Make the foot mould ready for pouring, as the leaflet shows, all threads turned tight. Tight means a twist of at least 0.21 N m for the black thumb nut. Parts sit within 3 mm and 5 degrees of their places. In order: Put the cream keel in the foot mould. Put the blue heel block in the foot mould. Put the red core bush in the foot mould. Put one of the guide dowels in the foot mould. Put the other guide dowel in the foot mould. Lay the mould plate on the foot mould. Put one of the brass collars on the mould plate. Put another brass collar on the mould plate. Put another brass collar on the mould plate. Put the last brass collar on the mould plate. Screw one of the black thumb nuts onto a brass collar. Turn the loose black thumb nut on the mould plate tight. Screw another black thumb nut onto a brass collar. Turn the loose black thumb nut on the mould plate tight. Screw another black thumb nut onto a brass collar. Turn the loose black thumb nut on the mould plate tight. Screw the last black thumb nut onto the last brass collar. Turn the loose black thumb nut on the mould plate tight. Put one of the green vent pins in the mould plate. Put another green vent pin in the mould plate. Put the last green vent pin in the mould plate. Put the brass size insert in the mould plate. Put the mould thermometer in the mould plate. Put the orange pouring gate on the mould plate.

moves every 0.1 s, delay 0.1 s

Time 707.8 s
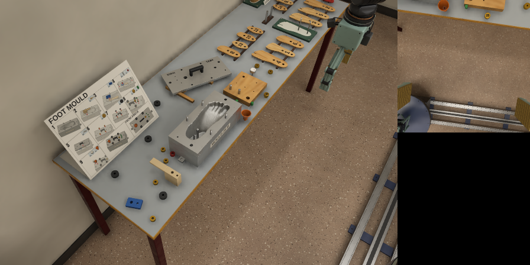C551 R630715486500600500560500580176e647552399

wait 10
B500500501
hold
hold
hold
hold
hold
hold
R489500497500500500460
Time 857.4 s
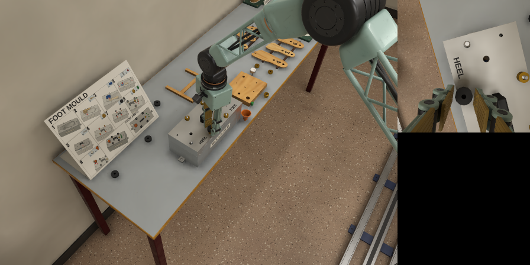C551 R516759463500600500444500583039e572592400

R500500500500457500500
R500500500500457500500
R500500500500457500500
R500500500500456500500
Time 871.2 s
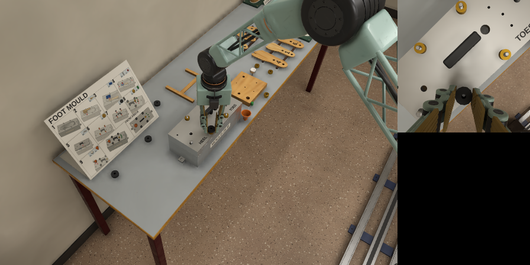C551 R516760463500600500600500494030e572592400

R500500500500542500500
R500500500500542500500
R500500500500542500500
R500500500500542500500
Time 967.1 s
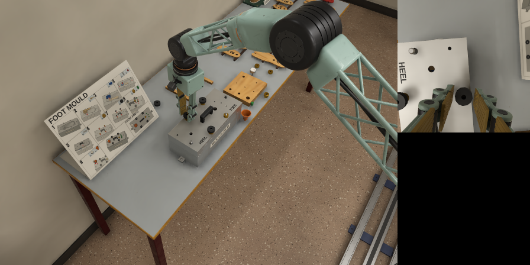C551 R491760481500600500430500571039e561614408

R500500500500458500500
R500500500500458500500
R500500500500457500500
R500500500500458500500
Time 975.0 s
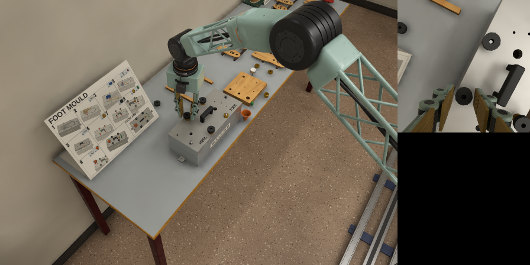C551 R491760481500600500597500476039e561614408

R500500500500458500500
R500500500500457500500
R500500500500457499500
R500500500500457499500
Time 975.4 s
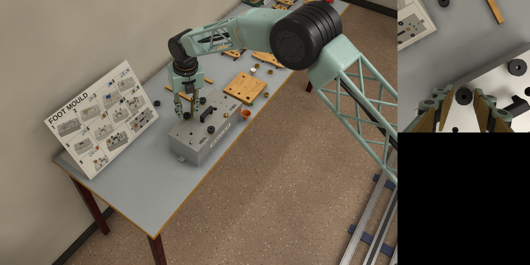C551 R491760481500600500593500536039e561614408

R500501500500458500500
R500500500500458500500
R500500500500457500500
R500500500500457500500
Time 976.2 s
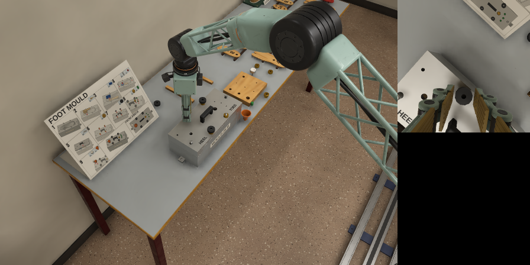C551 R492760481500600500497500600039e561614408

R500500500500458500500
R500500500500457500500
R500500500500457500500
R500500500500457500500
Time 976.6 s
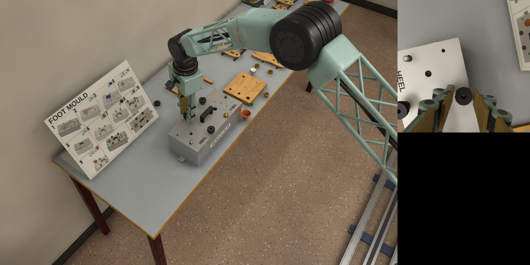C551 R491760481500600500447500585039e561614408

R500500500500457500500
R500501500500458500500
R500500500500458500500
R500499500500457500500
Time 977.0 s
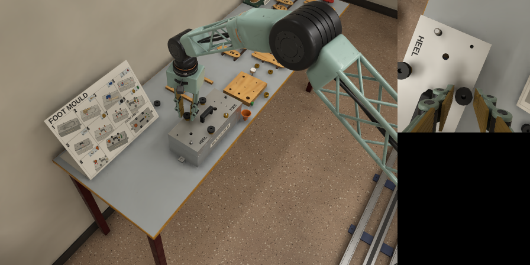C551 R491760481500600500405500532039e561614408

R500500500500458500500
R500500500500461500500
R500500500500466500500
R500500500500479500500
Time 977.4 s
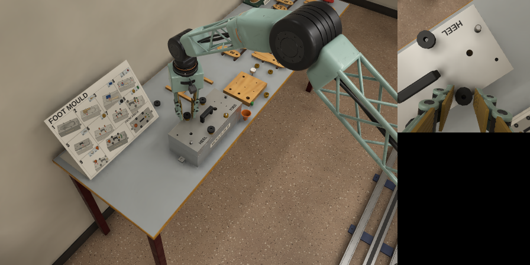C551 R492760481500600500404500473039e561614408

R500500500500492500500
hold
hold
R500500500500500500481
hold
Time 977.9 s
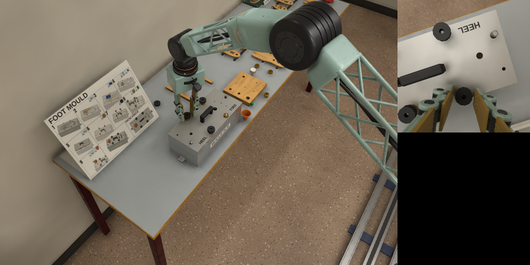C551 R491760481500600500411500455039e561614408

hold
hold
hold
hold
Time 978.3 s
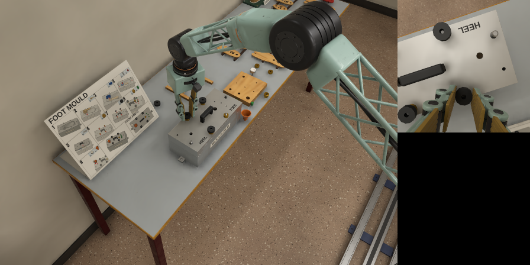C551 R491760481500600500411500455030e561614408

R500500500500503500500
R500500500500517500500
R500500500500532500500
R500500500500540500500
R500500500500542500500
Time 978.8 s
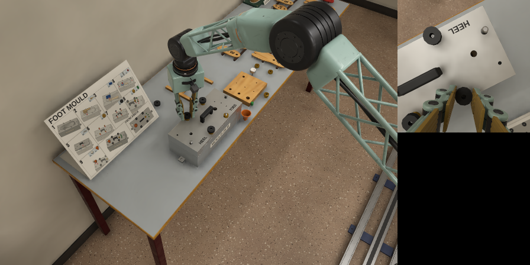C551 R491760481500600500403500476030e561614408

R500500500500542500500
R500500500500542500500
R500500500500542500500
R500500500500542500500
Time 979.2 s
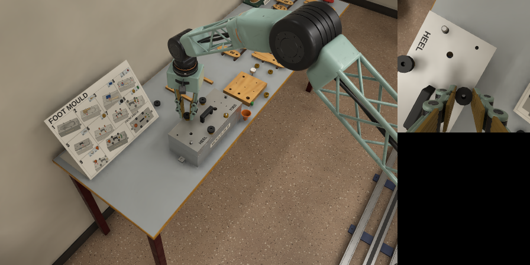C551 R491760481500600500406500535030e561614408

R500500500500543500500
R500500500500543500500
R500500500500542500500
R500500500500542500500
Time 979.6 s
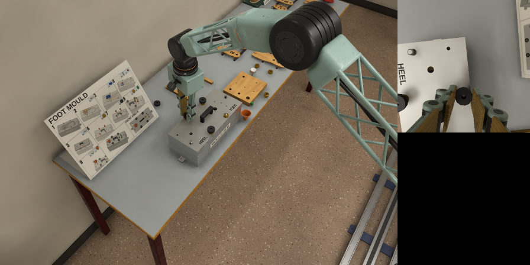C551 R491760481500600500444500583030e561614408

R500500500500542500500
R500500500500543500500
R500500500500543500500
R500500500500542500500
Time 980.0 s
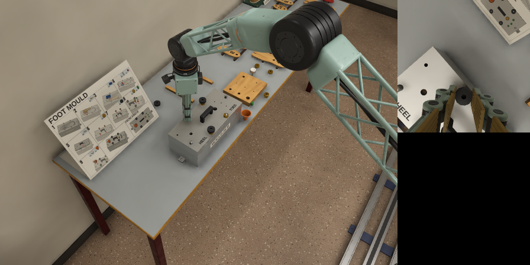C551 R491760481500600500501500600030e561614408

R500500500500542500500
R500500500500542500500
R500500500500542500500
R500500500500542500500
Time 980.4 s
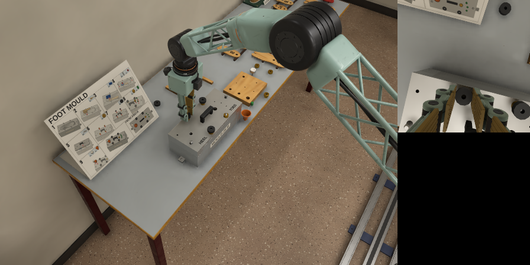C551 R491760481500600500557500582030e561614408

R500500500500543500500
R500500500500543500500
R500500500500543500500
R500500500500542500500
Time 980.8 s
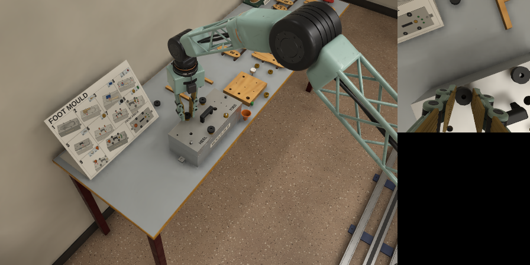C551 R491760481500600500594500534030e561614408

R500500500500542500500
R500500500500542500500
R500500500500542500500
R500500500500542500500
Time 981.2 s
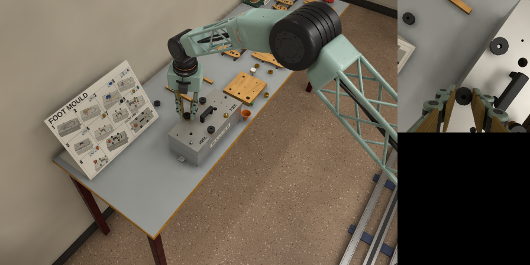C551 R491760481500600500597500475030e561614408

R500500500500542500500
R500500500500543500500
R500500500500543500500
R500500500500542500500
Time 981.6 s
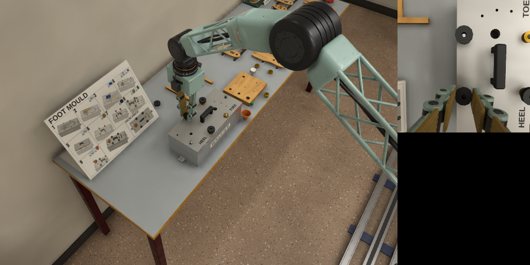C551 R491760481500600500565500424030e561614408

R500500500500542500500
R500500500500542500500
R500500500500542500500
R500500500500541500500
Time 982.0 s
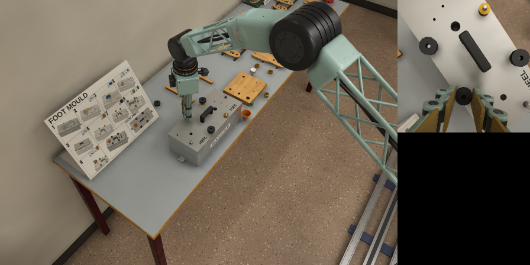C551 R491760481500600500511500401030e561614408

R500500500500539500500
R500500500500534500500
R500500500500526500500
R500500500500516500510
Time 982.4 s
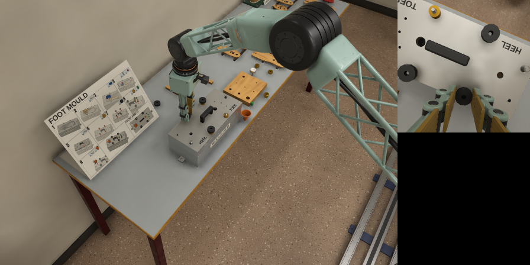C551 R491760481500600500462500408030e561614408

R500500500500507500509
hold
hold
hold
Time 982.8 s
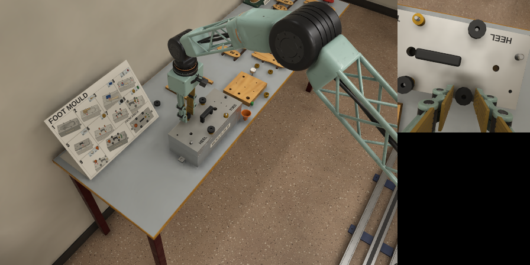C551 R491760481500600500444500417040e561614408

hold
hold
hold
R500500500500483500500
R500500500500466500500
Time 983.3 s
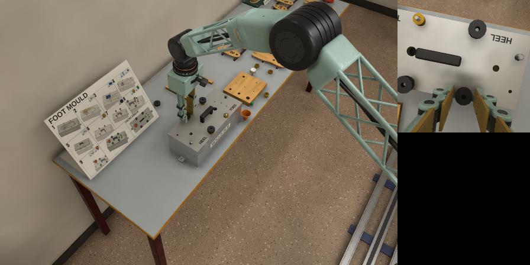C551 R491760481500600500446500416039e561614408

R500500500500458500500
R500500500500457500500
R500500500500457500500
R500500500500457500500
